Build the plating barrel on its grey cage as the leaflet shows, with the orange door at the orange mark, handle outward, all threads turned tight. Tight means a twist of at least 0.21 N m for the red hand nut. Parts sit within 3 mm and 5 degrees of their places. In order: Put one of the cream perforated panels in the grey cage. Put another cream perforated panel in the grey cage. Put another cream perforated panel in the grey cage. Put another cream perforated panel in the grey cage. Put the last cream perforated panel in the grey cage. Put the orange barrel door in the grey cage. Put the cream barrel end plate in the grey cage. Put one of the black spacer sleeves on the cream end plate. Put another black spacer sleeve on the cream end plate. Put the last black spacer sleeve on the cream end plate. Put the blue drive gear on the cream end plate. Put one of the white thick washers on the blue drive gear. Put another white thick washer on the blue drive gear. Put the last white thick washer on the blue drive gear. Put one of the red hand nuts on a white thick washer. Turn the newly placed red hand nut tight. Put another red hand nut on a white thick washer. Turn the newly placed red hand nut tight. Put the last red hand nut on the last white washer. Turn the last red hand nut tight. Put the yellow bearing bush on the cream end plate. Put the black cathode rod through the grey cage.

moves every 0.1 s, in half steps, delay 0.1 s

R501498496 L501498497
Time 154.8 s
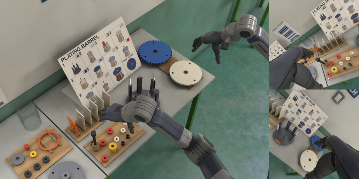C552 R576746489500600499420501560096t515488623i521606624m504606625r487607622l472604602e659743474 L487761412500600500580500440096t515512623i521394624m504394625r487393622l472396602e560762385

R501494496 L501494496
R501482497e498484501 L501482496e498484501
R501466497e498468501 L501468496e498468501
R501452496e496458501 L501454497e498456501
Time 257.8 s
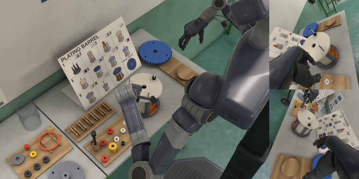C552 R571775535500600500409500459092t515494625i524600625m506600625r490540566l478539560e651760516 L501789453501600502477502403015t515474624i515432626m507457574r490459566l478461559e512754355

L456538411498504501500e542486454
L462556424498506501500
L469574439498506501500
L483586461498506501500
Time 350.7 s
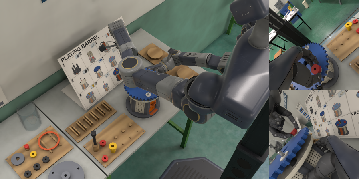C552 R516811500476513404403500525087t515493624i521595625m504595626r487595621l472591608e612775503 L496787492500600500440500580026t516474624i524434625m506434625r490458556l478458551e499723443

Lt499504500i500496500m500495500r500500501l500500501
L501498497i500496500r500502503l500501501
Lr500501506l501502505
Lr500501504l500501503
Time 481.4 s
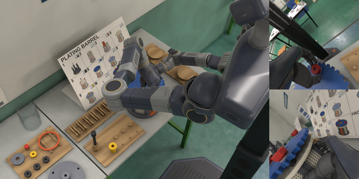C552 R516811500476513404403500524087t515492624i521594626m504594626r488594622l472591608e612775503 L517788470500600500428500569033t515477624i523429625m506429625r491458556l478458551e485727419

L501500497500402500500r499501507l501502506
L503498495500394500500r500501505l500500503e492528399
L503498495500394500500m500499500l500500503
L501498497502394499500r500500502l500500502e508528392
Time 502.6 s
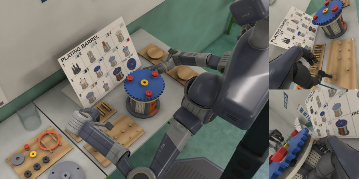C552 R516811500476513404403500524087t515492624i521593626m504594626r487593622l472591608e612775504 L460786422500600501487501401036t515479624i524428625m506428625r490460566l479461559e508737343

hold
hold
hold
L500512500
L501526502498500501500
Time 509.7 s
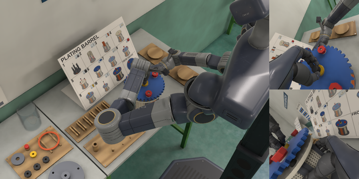C552 R516811500476513404403500524087t515492624i520594626m504594626r487593622l472591608e612775504 L513786487499600501486500401014t515468624i524440625m506439625r490457556l478458551e482728387

Rt500498499i500503500m500504500r500503500l500503499 Lt500503500i500497500m500497500
Rt500497499i500504500m500505500r500504500l500504498 Lt500504500i500496500m500496500
Rt500490495i500514496m500515497r500515497l499515492 Lt500503500i500496500
Rt500490495i500513495m500514496r500515497l499518490 Li500496500m500497500r500501502l500500503
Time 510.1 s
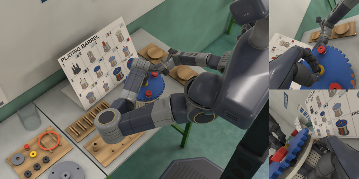C552 R516811500476513404403500524093t515489623i521597626m504597626r487596622l472592608e612775504 L513785487499600501486500401020t515471624i524437625m506436625r490457556l478458551e482728387

Rt500495497i500510496r500513497 Lr500502506l501502505
Lt500501500r500501504l500501503
R503498501l500502498 L502496499m500499500r500503504l501502505
R506498517t500501501 L501482497r500502504
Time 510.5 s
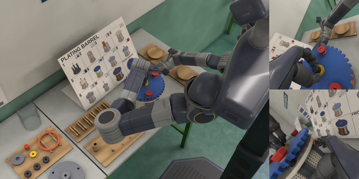C552 R516811500476513404403500524096t515481619i521611621m504612623r487613619l471610598e612775504 L513785487499600501486500401026t515474624i524432625m506432625r490459560l478460555e482728387

R511498534i500501500 L499466492
R517496545t500501500 L491460467l500500502
R521492552m500501500l500502498 L482460441r500499502
R534478552 L478464421e511472414
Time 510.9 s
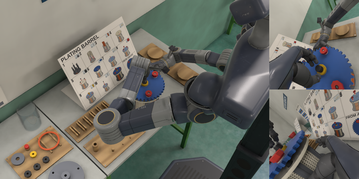C552 R518811507476513404403500524096t515482620i521612621m504612622r487613618l472607600e611774507 L512780484499600501486501401027t515474624i524432625m506432625r490461564l479461559e481725384

R548464549 L475468413e520468407
R553458546l500502499 L475470411e530472406
R552460542 L475472413e539476407
R540470531l499502498 L476474422
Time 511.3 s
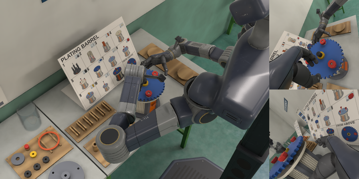C552 R525805517476514404403500524096t515482620i521612621m504613622r487613618l473607600e615773510 L507773468499600501486501401027t515474624i524432625m506432625r490460566l478461560e486719363

R526480521l499502498 L479476429
R512490511 L484482446
L488488464
R502498499 L494494483
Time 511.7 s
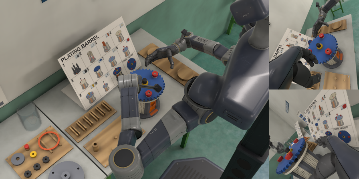C552 R532800523476514404403500524096t515482620i521612621m504613622r487613618l472609598e618772511 L502768452499600501486501401027t515474624i524432625m506432625r490460566l478461560e496716347

hold
hold
hold
hold
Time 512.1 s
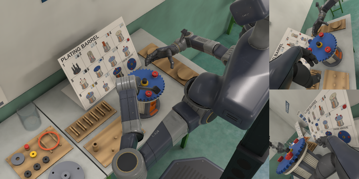C552 R532799524476513404403500524096t515482620i521612621m504613622r487613618l472610598e618772511 L501767449499600501486501401027t515474624i524432625m506432625r490460566l478461560e497716345

R501500497e504496505
R501500496
hold
hold
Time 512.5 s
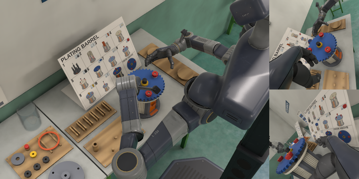C552 R532800523476514404403500524096t515482620i521612621m504613622r487613618l472610598e618772511 L501767449499600501486500401027t515474624i524432625m506432625r490460566l478461560e497716345

hold
hold
hold
hold
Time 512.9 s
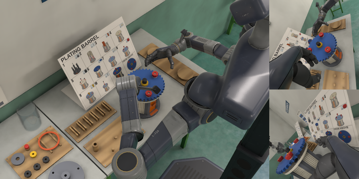C552 R532800523476513404403500524096t515482620i521612621m504613622r487613618l472610598e618772511 L501767449499600501486500401027t515474624i524432625m506432625r490460566l478461560e497716345

hold
hold
hold
hold
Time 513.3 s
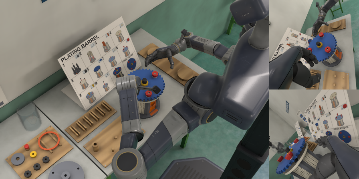C552 R532800523476513404403500524096t515482620i521612621m504613622r487613618l472610598e618772511 L501767449499600501486500401027t515474624i524432625m506432625r490460566l478461560e497716345

done
